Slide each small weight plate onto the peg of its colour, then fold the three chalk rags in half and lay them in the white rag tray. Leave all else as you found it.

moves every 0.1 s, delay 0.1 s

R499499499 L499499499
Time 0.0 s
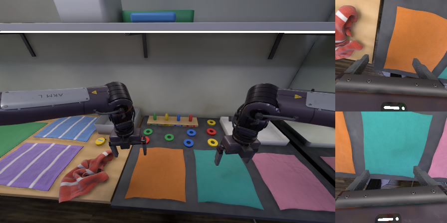C533 R563611325500600500600500509110e613526273 L460614336500600500600500509110e408528286 E495533

E500510
E500536
E500568
E500594
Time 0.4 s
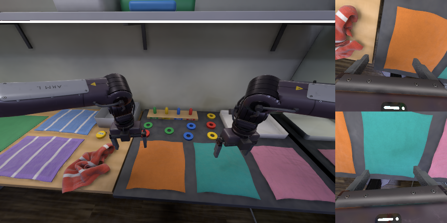C538 R563609326500600500600500509110e613524274 L460612337500600500600500509110e408526286 E495538

E500603
E500592
E499562
hold
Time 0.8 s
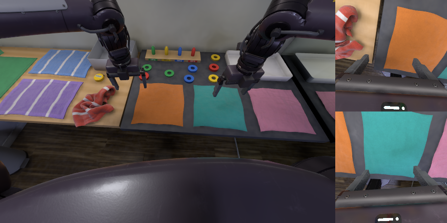C562 R563602331500600500600500509110e613517279 L460604342500600500600500509110e408518291 E495562

hold
hold
hold
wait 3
E488493
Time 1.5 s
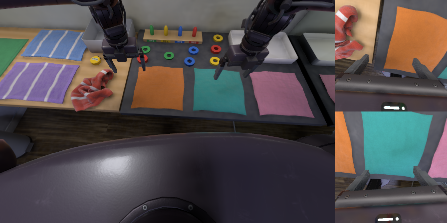C566 R562601332500600500600500509110e613516280 L460603343500600500600500509110e408517292 E495566

E462480
E428462
E396446
E374434
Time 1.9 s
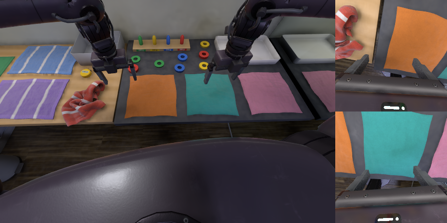C562 R549602339500600500597500523110e606517294 L445604335500600500597500523110e401518278 E487562

E364428
E369430
E387440
E417457
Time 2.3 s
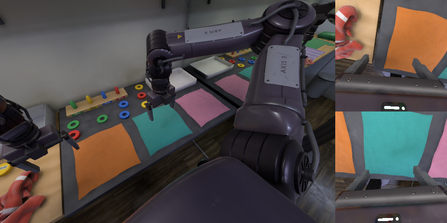C545 R485607344500600500570500571110e557522337 L400610286500600500570500571110e393523214 E455545

E452475
L501500499
hold
hold
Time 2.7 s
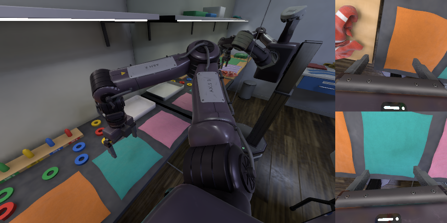C536 R454610334500600500547500588110e525525348 L388613255500600500547500588110e402526183 E438536

hold
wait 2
E504501
E521506
E550513
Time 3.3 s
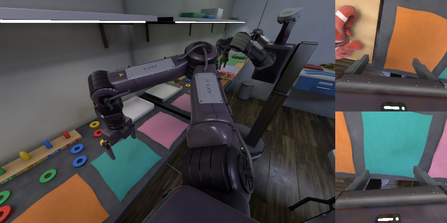C536 R454610334500600500547500588110e525525348 L389613255500600500547500588110e402527184 E439536

E583522
E613529
E633534
E641536
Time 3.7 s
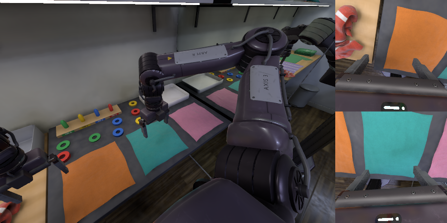C542 R495608345500600500576500565110e567523332 L405611294500600500576500565110e392525223 E460542

E635535
E617530
E588523
E553514
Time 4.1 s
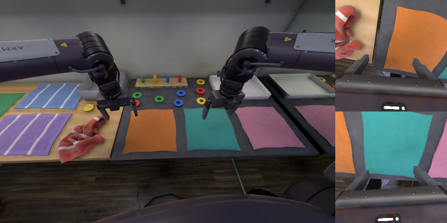C550 R558605331500600500599500514110e611520281 L455608337500600500599500514110e406522284 E493550

hold
hold
hold
hold
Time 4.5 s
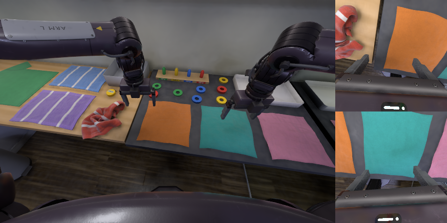C552 R571605323500600500600500500110e617520266 L470607342500600500600500500110e413521297 E500552

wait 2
R500500499 L499500499
R500504499e499505502 L499504499e501506501
R499512499e499512502 L499512499e501513501
R499517499e498517502 L499517499e501518501
R499515499e498516502 L499516499e502518501
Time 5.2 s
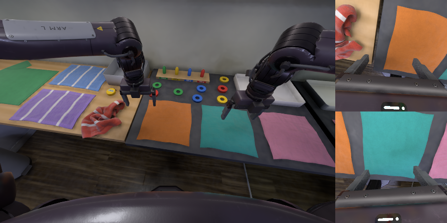C552 R571605323500600500600500500110e617520267 L470608343500600500600500500110e413521297 E500552

R499509499e498510502 L499509499e502511501
hold
hold
hold
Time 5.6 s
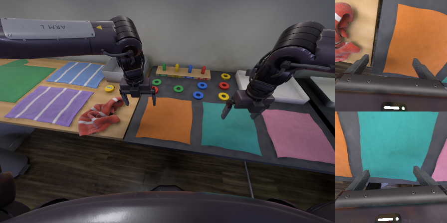C552 R571605323500600500600500500110e617520266 L469607342500600500600500500110e413521296 E500552

hold
hold
B502500500
B507499498
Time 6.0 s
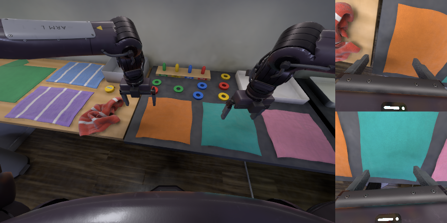C552 R571605323500600500600500500110e617520266 L469607342500600500600500500110e413521297 E500552

B514498496
B521498495
B527497493
B533496491
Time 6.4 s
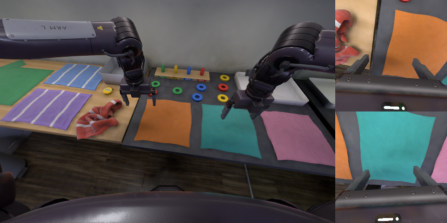C552 R571605323500600500600500500110e616520268 L469607343500600500600500500110e413521298 E500552

B539495490
B543495489
R500499499 B545494488
B547494488
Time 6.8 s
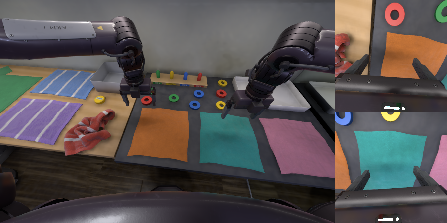C552 R571605323500600500600500500110e616520267 L469607343500600500600500500110e414521297 E500552

L500499498 B549494487
B550494487
B548494487
B546494488
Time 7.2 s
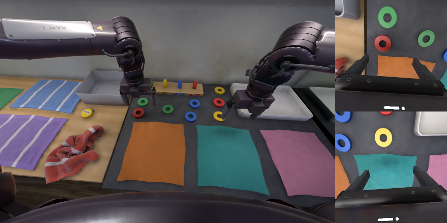C552 R571605323500600500600500500110e617520266 L470607343500600500600500500110e413521297 E500552

B543495489
B539496490
B534496491
B529496493
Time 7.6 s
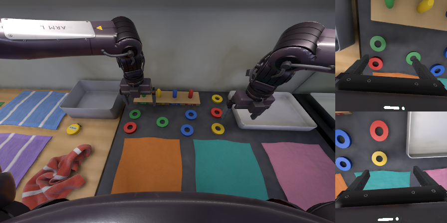C552 R571605322500600500600500500110e617520265 L469607342500600500600500500110e413521296 E500552

B522497494
B515498496
B508499498
hold
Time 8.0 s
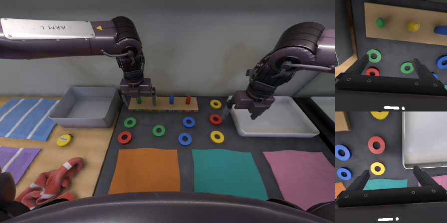C552 R571605322500600500600500500110e617520265 L469607342500600500600500500110e413521296 E500552

hold
hold
hold
hold
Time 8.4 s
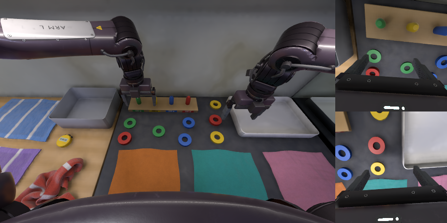C552 R571604323500600500600500500110e617520266 L470607342500600500600500500110e413521297 E500552

R495503497501499500496 L495503497501501500496e497497497
R490507493503498500488 L489505493503501500488e491493492
R486511490505496500500 L484508489505502499500e483497489
R482514488506495500478 L480511487506503499478
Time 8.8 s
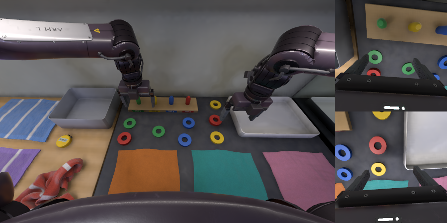C552 R569607321500600502600500502110e617520266 L467609341500600502600500499110e411519294 E500552

R479516487507495500500 L477514486507503500500
R479517488507495501492e504514505 L477514486507503500492
R481519488507495501500e502515507 L478515487506503500500
R484520489506495501500e500513508 L482516489506503500500
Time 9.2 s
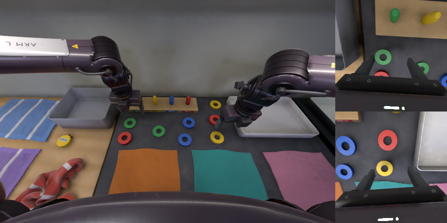C552 R561614317499599512600500510080e619525267 L458615336501599512600500495080e400522288 E500552

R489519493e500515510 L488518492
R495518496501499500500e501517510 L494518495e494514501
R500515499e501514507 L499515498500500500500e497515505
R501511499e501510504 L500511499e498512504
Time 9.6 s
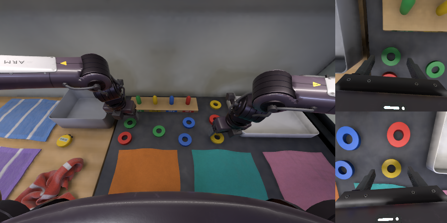C552 R556622314498599517599500514080e620531271 L453622333501599517600500492080e393527285 E500552

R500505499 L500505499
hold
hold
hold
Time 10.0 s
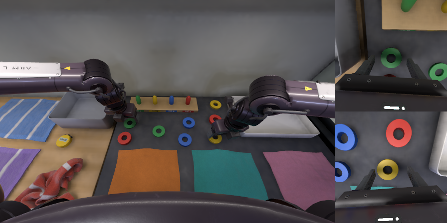C552 R556625314498599517599500514080e620533271 L453625332501599517600500492080e393530286 E500552

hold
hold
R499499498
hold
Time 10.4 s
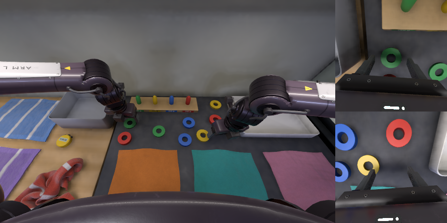C552 R556625314498599517599500514080e620533271 L453625332501599517600500492080e393530286 E500552

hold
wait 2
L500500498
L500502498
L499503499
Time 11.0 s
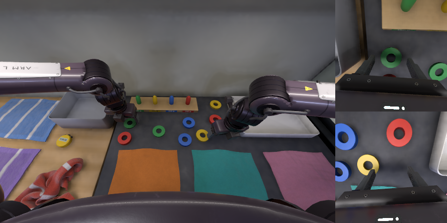C552 R556625313498599517599500514080e620533271 L453626332501599517600500492080e393530286 E500552

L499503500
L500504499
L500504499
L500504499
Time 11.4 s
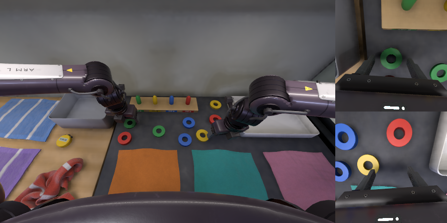C552 R556625313498599517599500514080e620533271 L453628332501599517600500492080e393531286 E500552

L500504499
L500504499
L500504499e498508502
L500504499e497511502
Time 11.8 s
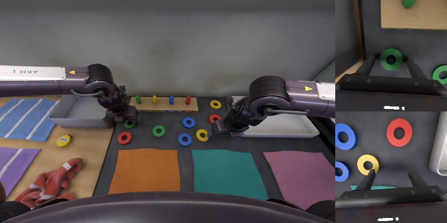C552 R556625313498599517599500514080e620533271 L453630332501599517600500492080e393532287 E500552

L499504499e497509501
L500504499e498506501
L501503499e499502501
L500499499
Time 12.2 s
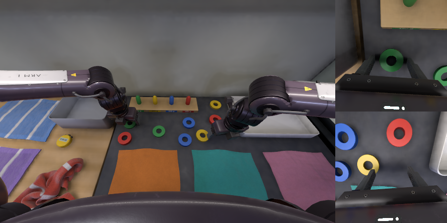C552 R556625313498599517599500514080e620533271 L453631332501598517600500492080e392536287 E500552

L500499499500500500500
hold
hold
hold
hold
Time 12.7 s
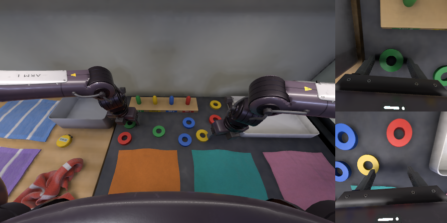C552 R556625313498599517599500514080e620533271 L453631332501598517600500492080e392536287 E500552

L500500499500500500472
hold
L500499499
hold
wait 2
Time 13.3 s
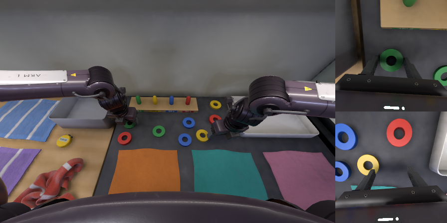C552 R556625313498599517599500514080e620533271 L453631332501599517600500492060e392536287 E500552

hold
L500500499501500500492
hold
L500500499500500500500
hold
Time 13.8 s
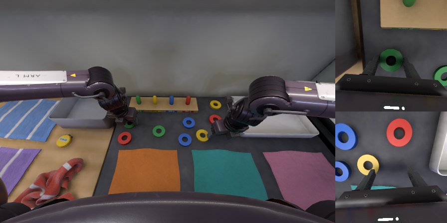C552 R556625313498599517599500514080e620533271 L453631332501598518600500492059e392536287 E500552

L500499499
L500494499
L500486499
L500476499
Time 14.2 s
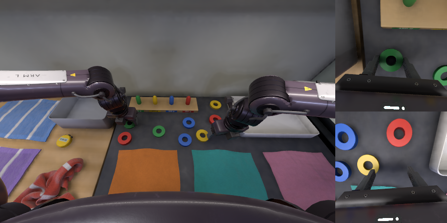C552 R556626313498599517599500514080e620533271 L453631332501598517600500492059e392535287 E500552

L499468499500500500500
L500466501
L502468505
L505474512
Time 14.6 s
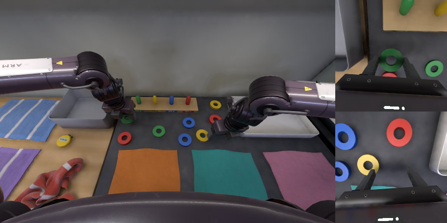C552 R556625313498599517599500514080e620533271 L453618332502598517600500492059e391531284 E500552

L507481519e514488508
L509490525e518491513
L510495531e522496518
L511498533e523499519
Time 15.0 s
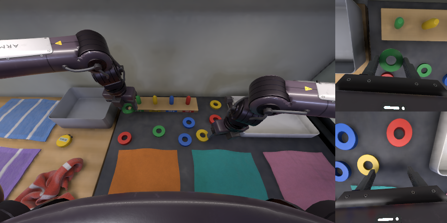C552 R556625313498599517599500514080e620533271 L456610341502599517600500492059e396526287 E500552

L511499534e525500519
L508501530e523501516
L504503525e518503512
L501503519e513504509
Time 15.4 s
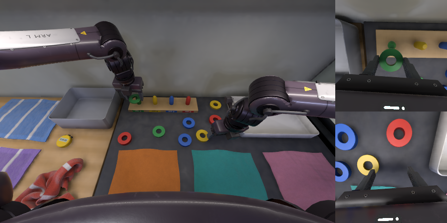C552 R556626313498599517599500514080e620533271 L460610355501599517600500492059e406526295 E500552

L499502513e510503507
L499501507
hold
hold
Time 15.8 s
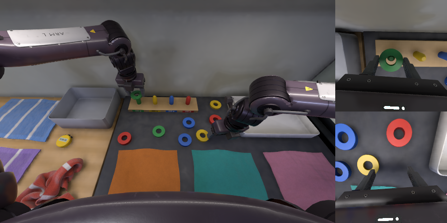C552 R556625313498599517599500514080e620533271 L461612362502598517600500492059e410527297 E500552

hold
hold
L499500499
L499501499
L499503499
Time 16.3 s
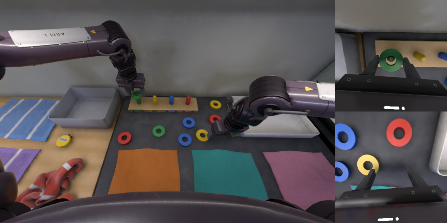C552 R556625313498599517599500514080e620533271 L461612362501598517600500492059e410527297 E500552

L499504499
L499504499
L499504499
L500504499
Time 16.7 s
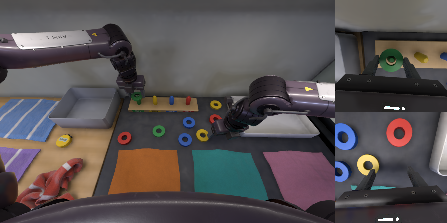C552 R556625313498599517599500514080e620533271 L460614362501598517600500492059e410528298 E500552

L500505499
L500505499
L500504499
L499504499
